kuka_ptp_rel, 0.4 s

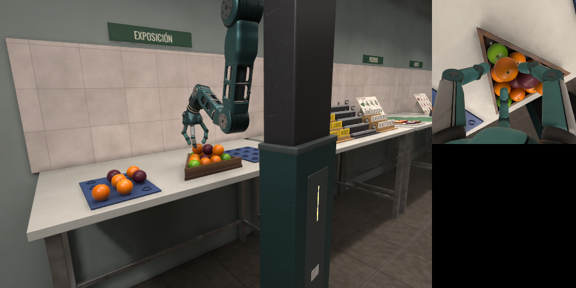R joints 14 4 116 13 -82 151, 452 -83 119, 4 -13 -99, -97 -26 0, 60, tips 0 -38 152, 33 19 152, -33 19 152. Torso joints 798. Base. Camera -437 603 323, 72 -66 -19, -68 -73 -4

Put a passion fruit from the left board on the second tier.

PTP_REL {A1 -9.50, A2 4.11, A3 2.32, A4 1.69, A5 -8.38, A6 1.87}
GRIP(60.9)
